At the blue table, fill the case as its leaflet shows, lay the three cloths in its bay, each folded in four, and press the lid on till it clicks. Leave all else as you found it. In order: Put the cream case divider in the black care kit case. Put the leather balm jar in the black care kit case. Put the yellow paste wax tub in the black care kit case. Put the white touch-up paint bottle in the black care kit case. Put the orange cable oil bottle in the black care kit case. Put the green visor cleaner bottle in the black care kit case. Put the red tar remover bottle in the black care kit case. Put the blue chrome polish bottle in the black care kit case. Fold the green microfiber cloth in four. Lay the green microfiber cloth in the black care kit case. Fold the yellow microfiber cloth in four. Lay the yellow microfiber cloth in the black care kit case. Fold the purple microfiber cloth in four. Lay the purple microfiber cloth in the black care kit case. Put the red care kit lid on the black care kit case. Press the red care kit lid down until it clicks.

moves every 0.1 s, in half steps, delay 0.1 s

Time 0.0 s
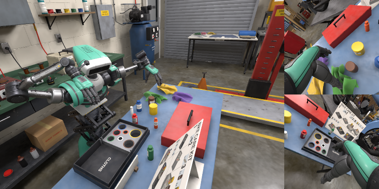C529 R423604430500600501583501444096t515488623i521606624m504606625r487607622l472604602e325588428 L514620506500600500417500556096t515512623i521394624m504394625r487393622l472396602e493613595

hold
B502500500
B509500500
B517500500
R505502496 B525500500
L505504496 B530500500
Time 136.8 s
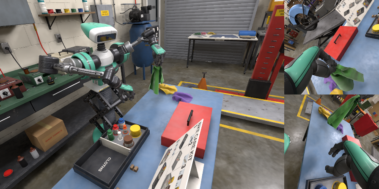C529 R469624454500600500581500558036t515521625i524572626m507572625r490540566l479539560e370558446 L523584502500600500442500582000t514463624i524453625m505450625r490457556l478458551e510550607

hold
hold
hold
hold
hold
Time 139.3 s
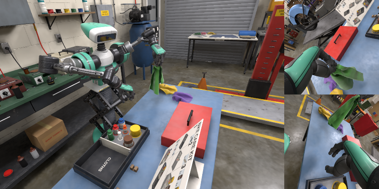C529 R469624454500600500581500558036t515521625i524572626m507572625r490540566l479539560e370558446 L523584502500600500442500582000t514463624i524453625m505450625r490457556l478458551e510550607

hold
hold
hold
hold
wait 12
R499498496
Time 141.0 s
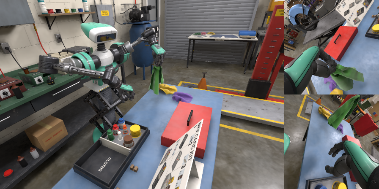C529 R469624454500600500581500558036t515521625i524572626m507572625r490540566l479539560e370558446 L523584502500600500442500582000t514463624i524453625m505450625r490457556l478458551e510550607

R493494488499504498500
R487492475501510497500
R480488463503514497500e467508504
R471486451502518495500e460512506
R467486446504522492500e451522507
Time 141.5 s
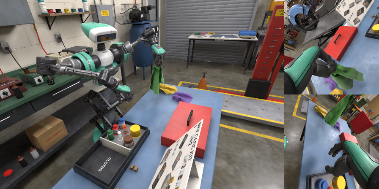C529 R466622448502600501586498551036t515521625i524572626m507572625r490540566l479539560e366559446 L523584502500600500442500582000t514463624i524453625m505450625r490457556l478458551e510550607

R463490445505524492500e447534507
R463492445507524491500e447544507
R462496450512524491500e451552507
R468504460516524490500e456562508
R481510473519520487500e464572507
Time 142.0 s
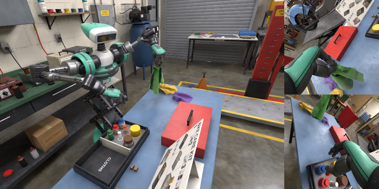C529 R456620434512599507594487530036t515521625i524572626m507572625r490540566l479539560e352569448 L523584502500600500442500582000t514463624i524453625m505450625r490457556l478458551e510550607

R495516487520516486500
R509520501521512488500e496584501
R525522516522506490500
R543516531521500488500
R557510545521494488500e542576493
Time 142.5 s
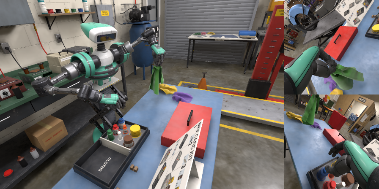C529 R459625434525594525594471515036t515521625i524572626m507572625r490540566l479539560e348591449 L523584502500600500442500582000t514463624i524453625m505450625r490457556l478458551e510550607

R565504555517490489500e555566493
R570496564514486491500e563556492
R570488570512484491500e567544492
R569484571509484495500e566532493
R561482567505484496500e564522494
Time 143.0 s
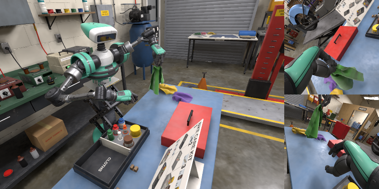C529 R477624451528587541589461521036t515521625i524572626m507572625r490540566l479539560e363608447 L523584502500600500442500582000t514463624i524453625m505450625r490457556l478458551e510550607

R551482562502486495500e556516496
R541482553501488496500e546510498
R530484542501490497500e537504497
R519490529501494497500
R510494516499496498500
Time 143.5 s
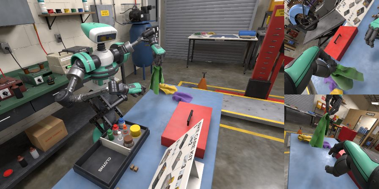C529 R489620466525585546585458531036t515521625i524572626m507572625r490540566l479539560e377612446 L523584502500600500442500582000t514463624i524453625m505450625r490457556l478458551e510550607

hold
R500500500500500500500
R498500501
hold
Rt500501500i500498500
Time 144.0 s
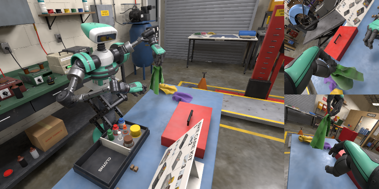C529 R490619467525585546585458532036t515521625i524572626m507572625r490540566l479539560e379612446 L523584502500600500442500582000t514463624i524453625m505450625r490457556l478458551e510550607

R501500502503502501500t501507499i500496499m499497499l500500499
R503500503504504505500t500503500i500497500m500497500l501500500
R504502505505506507500t500507499i500496499m500497499r500500499l500500499
R505502509507506508500t500498500i500501500m500500501r500500499l501500500
R506504511510508509500t500499500i500501500r500500501
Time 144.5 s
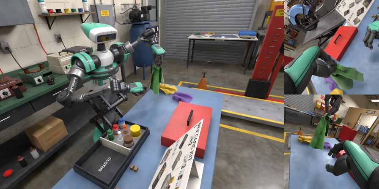C529 R490620468524585548587460528027t515527624i524568625m506569625r490540566l479539559e379612446 L523584502500600500442500582000t514463624i524453625m505450625r490457556l478458551e510550607

R509504512510510511500i500501500r500500501l500500501
R509504514511512513500
R509504514513512512500t500499500
R507504514513512512500
R507506514511512513500
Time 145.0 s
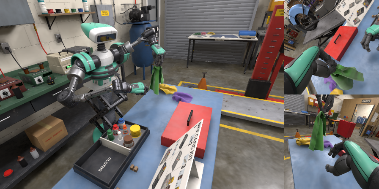C529 R493621471520581555593467515030t515525624i524569625m506570626r490540566l479539560e381612446 L523584502500600500442500582000t514463624i524453625m505450625r490457556l478458551e510550607

R507504514511512513500
R509504514513510512500
R509506514513510512500
R509506512511512513500
R507504512511512513500
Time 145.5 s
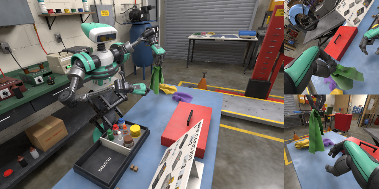C529 R495623475516577562598478502031t515524624i524569625m506570626r490540566l478539560e382612446 L523584502500600500442500582000t514463624i524453625m505450625r490457556l478458551e510550607

R507504514511512513500
R507506514511512513500
R507506514513510512500
R507504512512510510500
R509504512511512513500
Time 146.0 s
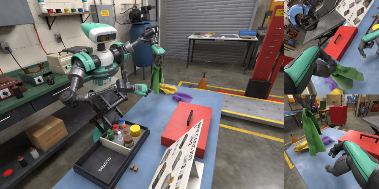C529 R497624479514571569599491490031t515524624i524569625m506570626r490540566l478539560e384612446 L523584502500600500442500582000t514463624i524453625m505450625r490457556l478458551e510550607

R509504514511512513500e506492498
R507506514511512513500
R507506514513512512500
R507506514513510512500
R507504512511510513500
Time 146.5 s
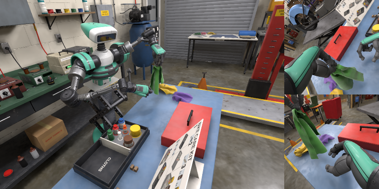C529 R499625483514564575598504479031t515524624i524569625m506570626r490540566l478539560e386612445 L523584502500600500442500582000t514463624i524453625m505450625r490457556l478458551e510550607

R507504512511512513500
R507506514511512513500
R508506516510510511500
R509508520510510509500
R510508526507508508500
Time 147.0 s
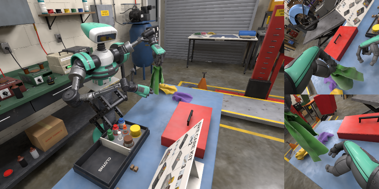C529 R501627487514558580594518470031t515524624i524569625m506570626r490540566l478539560e388612446 L523584502500600500442500582000t514463624i524453625m505450625r490457556l478458551e510550607

R511510530
R511508530
R509506524
R504504516
hold
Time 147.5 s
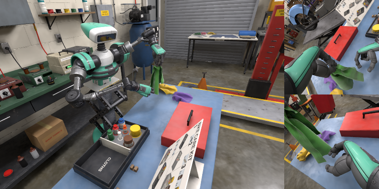C529 R504629494515556581593521469031t515524624i524569625m506570626r490540566l478539560e391614447 L523584502500600500442500582000t514463624i524453625m505450625r490457556l478458551e510550607

hold
R500498500
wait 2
R501500504
R503502509
R504504516
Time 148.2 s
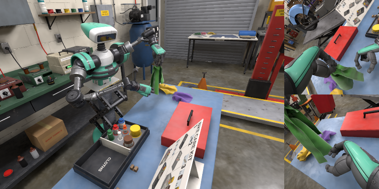C529 R504629495515556581593521469031t515524624i524569625m506570626r490540566l478539560e392614447 L523584502500600500442500582000t514463624i524453625m505450625r490457556l478458551e510550607

R503504520
R505504524
R506504523
R506504523
R505502519
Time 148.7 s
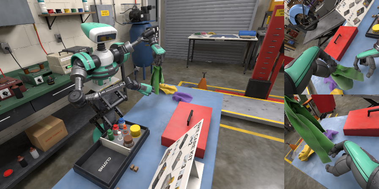C529 R505630501515556581593521469031t515524624i524569625m506570626r490540566l478539560e394615448 L523584502500600500442500582000t514463624i524453625m505450625r490457556l478458551e510550607

R504502516
R502502510
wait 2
Rm500499499
Rt500504500i500496500m500494499
hold
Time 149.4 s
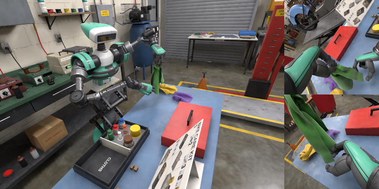C529 R506631504515556581593521469031t515524624i524569625m506570626r490540566l478539560e396616449 L523584502500600500442500582000t514463624i524453625m505450625r490457556l478458551e510550607

Ri500496500
Rt500504500i500496500m500496500
Ri500496500m500496500
Rt500503500i500496500
Rt500503500i500496500m500496500
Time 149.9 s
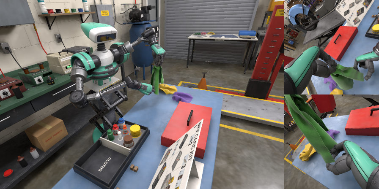C529 R506631504515556581593521469018t515530624i524563625m506562625r490540566l478539560e396616449 L523584502500600500442500582000t514463624i524453625m505450625r490457556l478458551e510550607

Rt500504500i500496500m500496500
Ri500496500m500496500
Rt500504500i500496500m500496500
Rt500504500i500495500m500496500
Rt500504500i500495500m500496500
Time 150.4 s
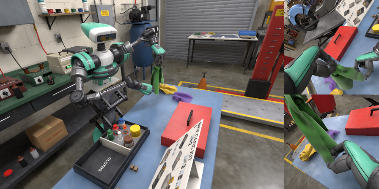C529 R506631504515556581593521469008t515534624i524557625m506557625r490540566l478539560e396616449 L523584502500600500442500582000t514463624i524453625m505450625r490457556l478458551e510550607

Rt500504500i500495500m500496500
Rt500504500i500495500m500496500
Rt500504500i500495499m500496500
Rt499505500i500494499m500495500
Rt499507500m500495500
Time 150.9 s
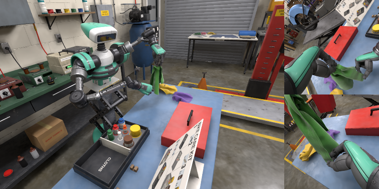C529 R506631504515556581593521469000t515538625i524551626m506552626r490540566l478539560e396616449 L523584502500600500442500582000t514463624i524453625m505450625r490457556l478458551e510550607

Rt500509497i498496499m500496498l500500499
Rt502521492i496491496m499490494r500500497l501501498
Rt503532485i494485493m498484490l501500497
Rt504533485i495485493m497483491r500500497l501501497
Rr500500497
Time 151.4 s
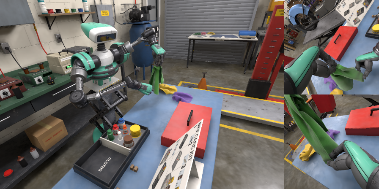C529 R506631504515556581593521469000t515539625i524548625m507551626r490540564l479539558e396616449 L523584502500600500442500582000t514463624i524453625m505450625r490457556l478458551e510550607

Rm498485491r500500497l501500498
Rr500500497l500500498
Rr500500497l500500498
Rl500500498
Rr500501497l500501498
Rl500501498
Rl500501498
Rr499501499
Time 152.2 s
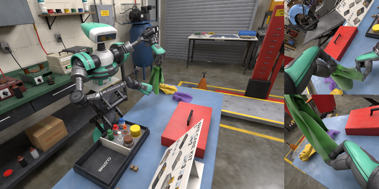C529 R506631504515556581593521469000t515539625i524549625m507549626r490541557l479541552e396616449 L523584502500600500442500582000t514463624i524453625m505450625r490457556l478458551e510550607

Rl500501499
Rr500501499
Rr500501499
R499498498
R495498493496498499500r500501499
R492496484491498499500 L501500502500498500500
R489492476489496500500
R485490469485494501500
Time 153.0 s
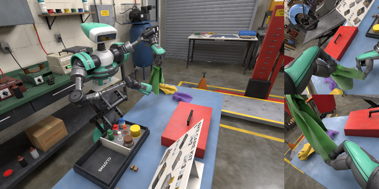C529 R505631501514559579593519469000t515539625i524549625m507549626r490543556l478542551e395615448 L523585502500600500442500581000t514463624i524453625m505450625r490457556l478458551e510550607

R482486462483494500500 L499500503
R482482457478492499500
R484478457478492499500e491468486 L499500503
R484474457478492499500 L499502503
R486472456477492500500 L501502502500498500500
